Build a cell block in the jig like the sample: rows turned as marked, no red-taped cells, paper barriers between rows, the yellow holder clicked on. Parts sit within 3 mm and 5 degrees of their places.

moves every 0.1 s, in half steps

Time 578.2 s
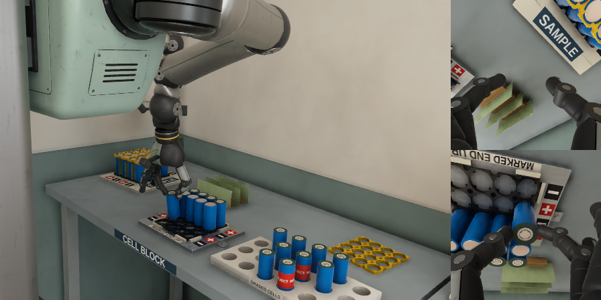C514 R469602541507598518414497551025t500477644i523578645m500519646r477578645e518498491 L460589605500600500503500600046t500533644i523397629m500469646r477398629e397488579

R499506497
R499502494
R497500493
R501500496496502502500
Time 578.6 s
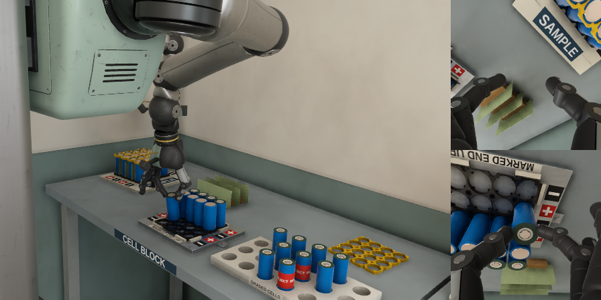C514 R468604541507598518414497551025t500477644i523578645m500519646r477578645e517498491 L460589605500600500503500600046t500533644i523397629m500469646r477398629e397488579

R503498502491500506500
R506500509485500509500
R508502513481500511500
R506502509487500508500
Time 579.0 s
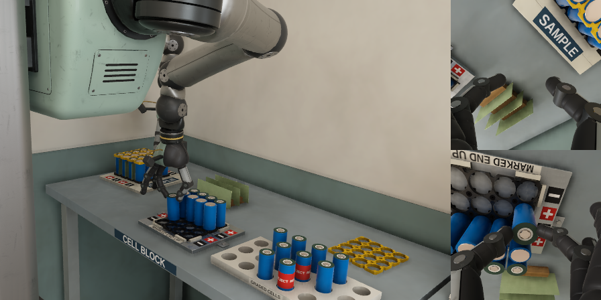C514 R469604542503600509414498552025t500477644i523578645m500519646r477578645e517500492 L460589605500600500503500600046t500533644i523397629m500469646r477398629e397488579

R502498501496500502500
hold
hold
hold
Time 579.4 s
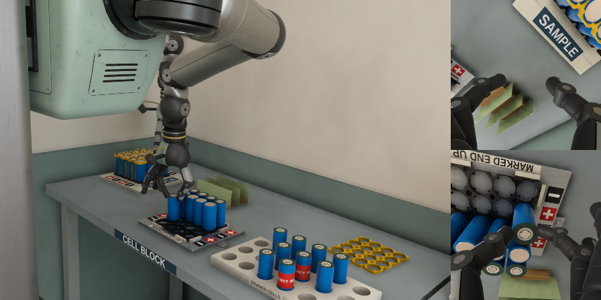C514 R469604543500600505414498552025t500477644i523578645m500519646r477578645e516500492 L460589605500600500503500600046t500533644i523397629m500469646r477398629e397488579

hold
Rt500513496m500480493
R498498499t500500501m500499500
Rt500499500m500501500
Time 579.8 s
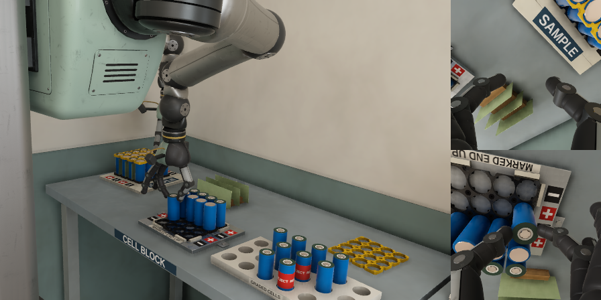C514 R469604543500600505414498552027t500476644i523578645m500520647r477578645e516500492 L460589605500600500503500600046t500533644i523397629m500469646r477398629e397488579

R498496496
R498492496t500500499m500500499
R499482497t500499499m500500499
R505462496t500495500i500502499m500504500r500502499
